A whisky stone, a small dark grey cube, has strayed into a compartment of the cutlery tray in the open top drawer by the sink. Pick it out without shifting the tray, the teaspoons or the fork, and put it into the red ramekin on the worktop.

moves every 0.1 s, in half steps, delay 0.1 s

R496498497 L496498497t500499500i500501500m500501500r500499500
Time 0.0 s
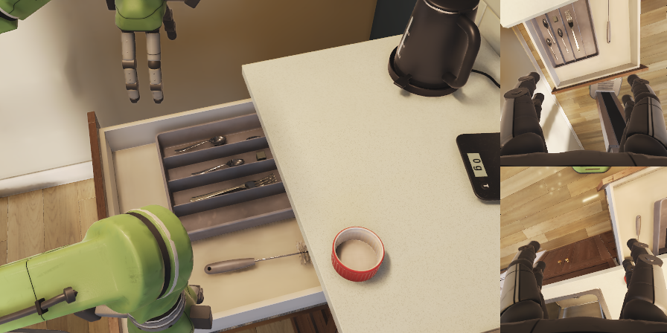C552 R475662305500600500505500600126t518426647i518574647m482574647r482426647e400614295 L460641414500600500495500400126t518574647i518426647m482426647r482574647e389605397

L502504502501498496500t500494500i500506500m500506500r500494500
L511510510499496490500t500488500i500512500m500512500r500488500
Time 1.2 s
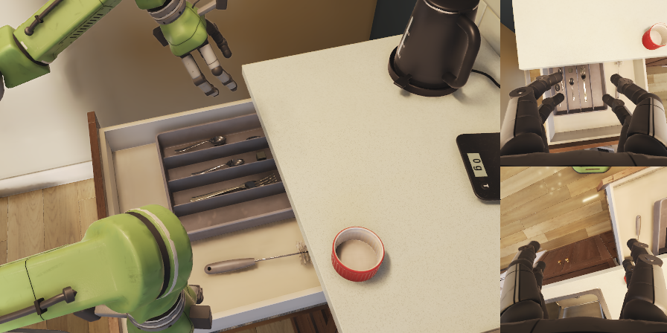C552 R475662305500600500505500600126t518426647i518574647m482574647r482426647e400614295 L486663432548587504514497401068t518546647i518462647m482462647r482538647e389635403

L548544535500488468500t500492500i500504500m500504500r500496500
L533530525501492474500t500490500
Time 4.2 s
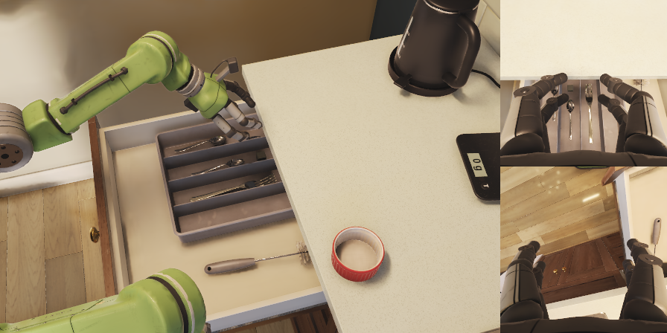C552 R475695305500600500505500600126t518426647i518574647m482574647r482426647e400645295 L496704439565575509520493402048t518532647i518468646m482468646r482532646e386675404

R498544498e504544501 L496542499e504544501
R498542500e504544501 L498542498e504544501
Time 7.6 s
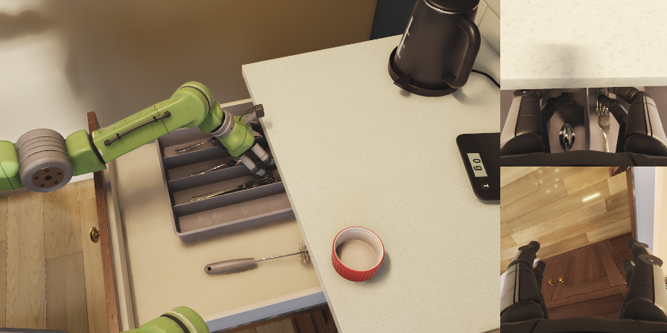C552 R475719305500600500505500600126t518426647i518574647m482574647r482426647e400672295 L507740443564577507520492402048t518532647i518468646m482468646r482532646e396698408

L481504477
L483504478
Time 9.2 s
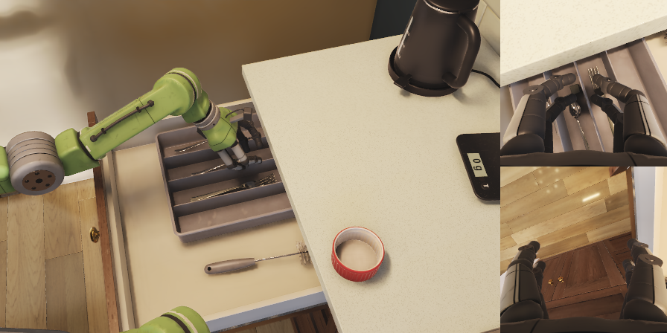C552 R475719305500600500505500600126t518426647i518574647m482574647r482426647e400672295 L497731439554584503486512402009t518514644i518489642m482490642r482511642e394696407

L487498506520530513500
L489496507518532513500i500493502m500492502r500507502
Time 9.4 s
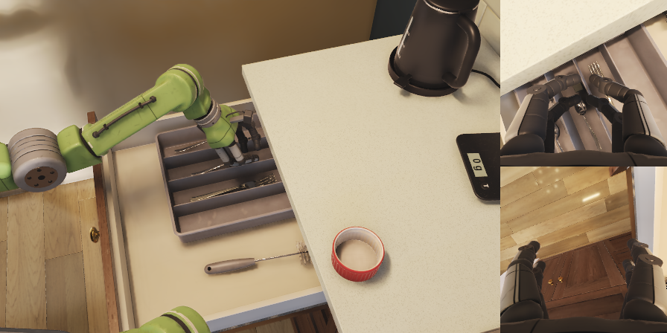C552 R475719305500600500505500600126t518426647i518574647m482574647r482426647e400672295 L496731440551586504475519405021t518519646i518483646m482483646r482517646e395695408

L489498507518532513500m500497500
L489496507520530513500
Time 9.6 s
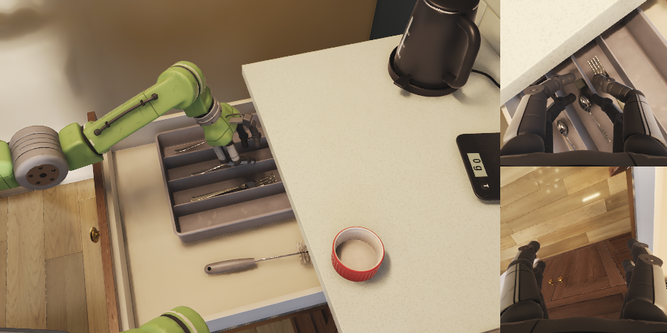C552 R475719305500600500505500600126t518426647i518574647m482574647r482426647e400672295 L495731440548588503466522409026t518521647i518479647m482479647r482521647e396694408

L489500505520530513500
L489498505518532513500
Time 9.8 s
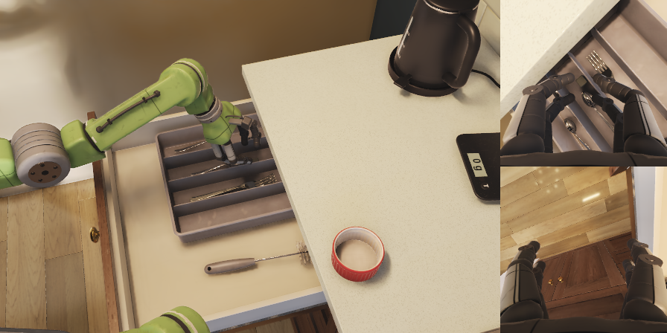C552 R475719305500600500505500600126t518426647i518574647m482574647r482426647e400672295 L494731441545589505455527415027t518521647i518478647m482478647r482522647e397693408

L489498505518532513500
L489498507520530513500
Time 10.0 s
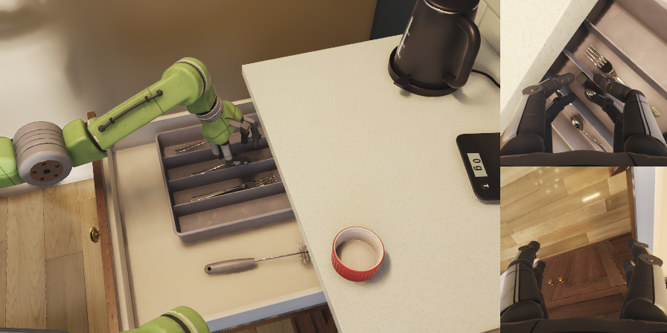C552 R475719305500600500505500600126t518426647i518574647m482574647r482426647e400672295 L493731442541591506445530422027t518521647i518478646m482478646r482522646e398692409

L489498507520530513500
L489498505520530513500
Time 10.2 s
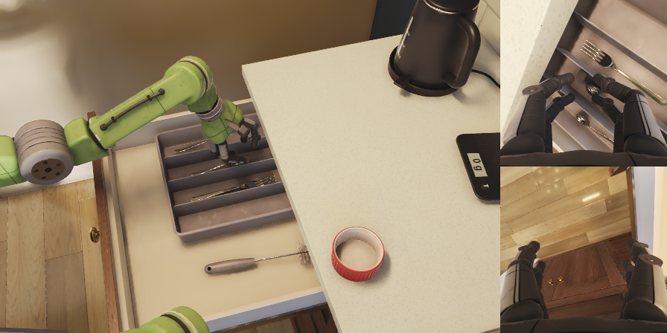C552 R475719305500600500505500600126t518426647i518574647m482574647r482426647e400672295 L492731443538592508435532431027t518521647i518478646m482478646r482522646e399691409

L487498504520530513500
L487496504518532513500
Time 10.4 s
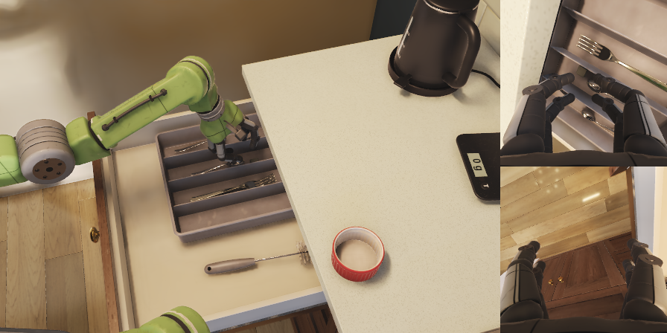C552 R475719305500600500505500600126t518426647i518574647m482574647r482426647e400672295 L491732444534593511425534444027t518521647i518478646m482478646r482522646e400690408

L489498507518532513500
L489498507518530513500
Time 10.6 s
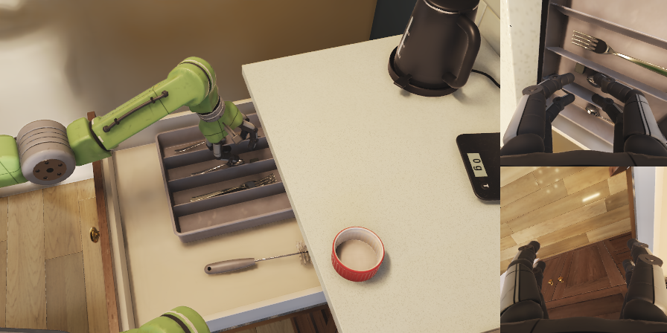C552 R475719305500600500505500600126t518426647i518574647m482574647r482426647e400672295 L490732444532594513419534452027t518521647i518478646m482478646r482522646e400690408

L489500505517526510500
L492496503513520508500
